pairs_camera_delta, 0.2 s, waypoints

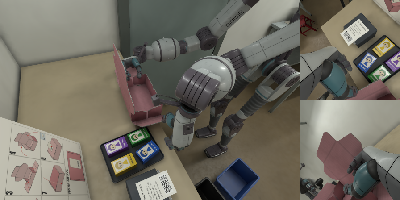R -85 -127 882, 34 75 -57, -90 9 -43, 35, tips 21 30 153, 30 85 155, 6 86 154. L 64 108 620, -27 8 96, -24 -97 1, 50, tips 21 -23 154, 30 -93 154, 6 -94 154. Base. Camera 1474, 7 -66 -75

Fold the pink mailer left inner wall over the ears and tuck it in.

R: position x=+1 y=+6 z=+7 rotation rx=-0.5 ry=+0.2 rz=+0.0 grip=+8 thumb thumb_x=-9 thumb_y=-8 thumb_z=-1 index index_x=+0 index_y=+0 index_z=+0 middle middle_x=+0 middle_y=+0 middle_z=+1 | L: position x=+1 y=+10 z=+11 rotation rx=-0.7 ry=-1.7 rz=+1.4 grip=-1 thumb thumb_x=+0 thumb_y=+0 thumb_z=+0 | base forward=+0 left=+0 turn_left=+0.0
